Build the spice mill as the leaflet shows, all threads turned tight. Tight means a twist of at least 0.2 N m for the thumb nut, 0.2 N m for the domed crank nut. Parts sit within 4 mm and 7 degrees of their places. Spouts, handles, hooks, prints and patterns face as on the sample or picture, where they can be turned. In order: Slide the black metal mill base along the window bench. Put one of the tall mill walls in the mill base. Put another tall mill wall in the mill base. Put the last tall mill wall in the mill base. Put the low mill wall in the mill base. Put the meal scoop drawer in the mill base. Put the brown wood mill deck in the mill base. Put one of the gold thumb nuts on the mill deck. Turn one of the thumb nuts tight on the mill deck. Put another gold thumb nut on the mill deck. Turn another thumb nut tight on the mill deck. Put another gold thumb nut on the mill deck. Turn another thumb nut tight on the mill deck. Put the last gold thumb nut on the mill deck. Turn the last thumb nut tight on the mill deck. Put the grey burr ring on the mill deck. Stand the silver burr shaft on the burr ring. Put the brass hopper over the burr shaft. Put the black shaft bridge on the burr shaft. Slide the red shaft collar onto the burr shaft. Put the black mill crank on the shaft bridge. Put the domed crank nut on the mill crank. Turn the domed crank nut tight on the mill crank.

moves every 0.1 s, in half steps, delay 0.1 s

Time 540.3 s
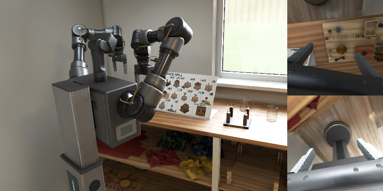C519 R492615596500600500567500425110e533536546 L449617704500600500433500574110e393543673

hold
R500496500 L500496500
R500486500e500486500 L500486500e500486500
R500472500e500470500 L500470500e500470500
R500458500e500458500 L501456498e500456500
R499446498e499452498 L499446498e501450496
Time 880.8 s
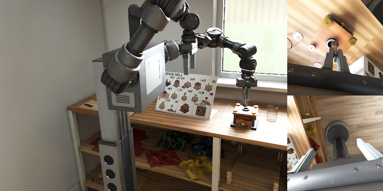C519 R545580538500600500461500408110e517501480 L646652624500600500400500509010e602561662

hold
hold
hold
L498514506
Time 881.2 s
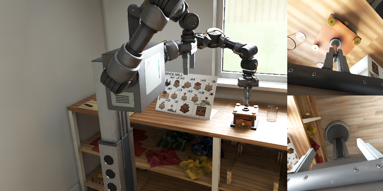C519 R544580538500600500461500408110e517501480 L646652625501600500400501510010e602561662

L496524513
L494522513499500502500
hold
hold
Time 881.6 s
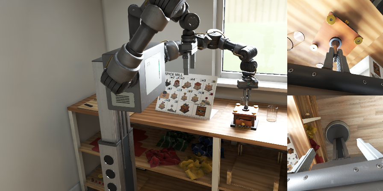C519 R544580538500600500461500408110e517501480 L646655627500600500400500510010e602563663

hold
hold
hold
L500500500
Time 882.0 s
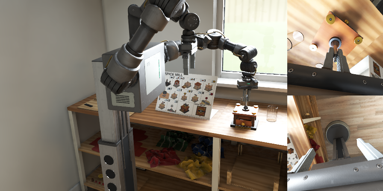C519 R544580538500600500461500408110e517501480 L646655626500600500400500510010e602563663

hold
L498504499
L498506499
L498508499
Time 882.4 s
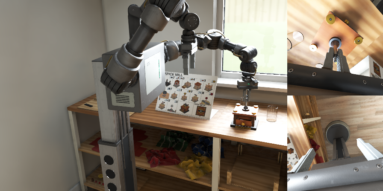C519 R544580538500600500461500408110e517501480 L646656626500600500400500510010e602563663

L500508500
L500508500
L500508500
L500508500
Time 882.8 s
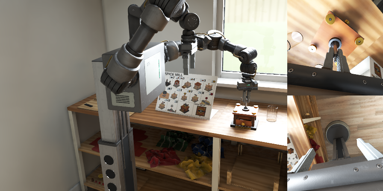C519 R544580538500600500461500408110e517501480 L646658626500600500400500510010e602564662

L500508500
L499508498
L499508498
L498506499
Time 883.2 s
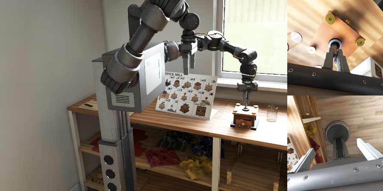C519 R544580538500600500461500408110e517501480 L646660626500600500400500510010e603565662

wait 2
L500500500
hold
L500500500502500501517
hold
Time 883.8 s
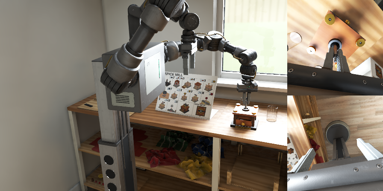C519 R544580538500600500461500408110e517501480 L646660626500600500400500510010e603566662

hold
hold
hold
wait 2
L500466500
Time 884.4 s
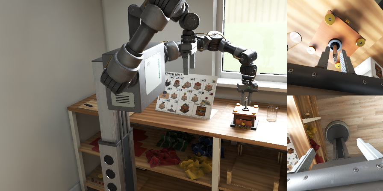C519 R544580538500600500461500408110e517501480 L646660626500600500400500510027e603566662

L495430496e488454511
L470406483
L436408471500498500500
L404424459500496500500e475452530
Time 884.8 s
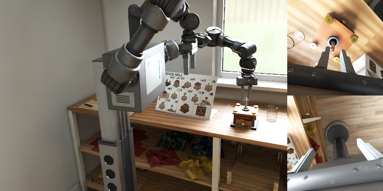C519 R544580538500600500461500408110e517501480 L640645624500600500400500509027e600557665

L390446457500496500500e477454522
L401466462500496500500e483466514
L422478473e490480507
L458490486e495490503
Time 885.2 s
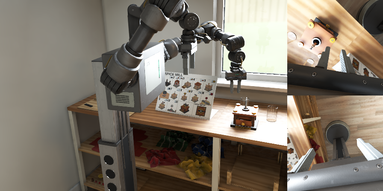C519 R544580538500600500461500408110e517501480 L620636616501600500400501507027e596550669

L483498495
hold
hold
hold
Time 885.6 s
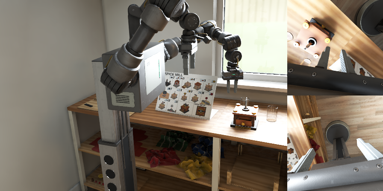C519 R544580538500600500461500408110e517501480 L620636616501600500400501507027e596549669

B498500503
B493500511
B485500523
B478499535
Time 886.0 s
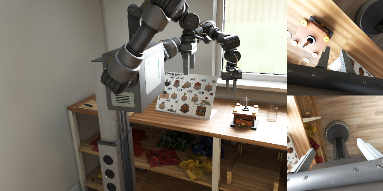C519 R543580541499600501464500407110e517501482 L616637621500600500400500504027e590549674

L493496508500498500500 B471499547
R493496508 B464498556
L494498505 B459498563
B455497570
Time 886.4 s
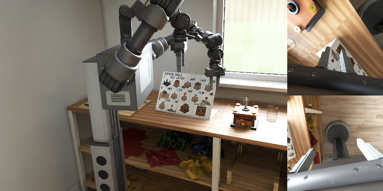C519 R533580558499600500479500402110e517501495 L592637649500600500401500487027e559549696

B452497574
B450496577
R496500499 L496498499 B449496578
B449496577
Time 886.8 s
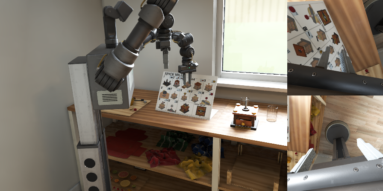C519 R515580578500600500502500400110e514501514 L551637680500600500407500464027e508549718

B451497574
B455497568
B460497562
B464498555
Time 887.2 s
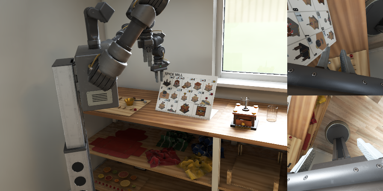C519 R493580593500600500523500403110e507501529 L507636700500600500416500446027e458549728

L507500498 B471498544
B478499533
B485499523
R507502496 L507502498 B492499511
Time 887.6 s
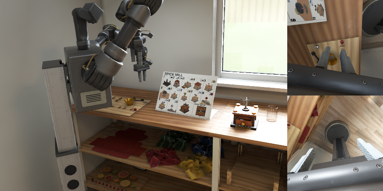C519 R481580598500600500533500406110e502501536 L484636706500600500422500437027e432549729

L507502496
hold
L504500499
hold
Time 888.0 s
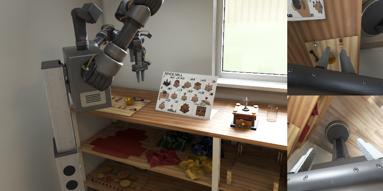C519 R482580597500600500534500406110e502501536 L485637706500600500423500437027e431549729

hold
hold
hold
hold
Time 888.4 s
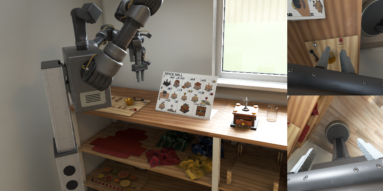C519 R481580598500600500534500406110e502501536 L484636706500600500423500436027e431549729

hold
hold
L486520521500500500540
L472542544501498498540
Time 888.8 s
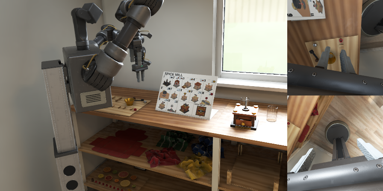C519 R482580598500600500534500406110e502501536 L484637707500600500423500437027e430550729

L455566568501498498540
L445578582501498498540
L435586585500496500540
L432586584500496500529
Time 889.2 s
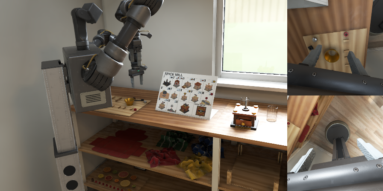C519 R482580598500600500534500406110e502501536 L474652722500600500424501435083e419560735

L429582577
L430578569500498500500
L441562553e448544508
L455544539e459538505
